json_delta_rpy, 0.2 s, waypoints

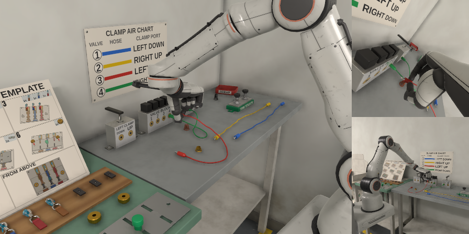R 691 -75 65, 11 -26 -96, 37 -89 28, 0, tips 24 51 154, 27 78 156, 9 64 89, -14 61 80, -31 60 72. Base. Camera -45 627 479, 69 -62 -38, -67 -74 0

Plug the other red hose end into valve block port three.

{"arm": {"position": {"x": 4.7, "y": -1.0, "z": -5.6}, "rotation": {"roll": -0.2, "pitch": -0.6, "yaw": 0.9}, "thumb": {"thumb_x": 5.9, "thumb_y": 28.8, "thumb_z": -16.9}, "index": {"index_x": 5.2, "index_y": -25.6, "index_z": -16.7}, "middle": {"middle_x": 0.0, "middle_y": 0.0, "middle_z": -0.1}, "ring": {"ring_x": -0.3, "ring_y": -0.4, "ring_z": 0.2}, "little": {"little_x": 0.8, "little_y": -0.5, "little_z": 0.2}}, "base": {"forward": 0.1, "left": 0.0, "turn_left": 0.0}}
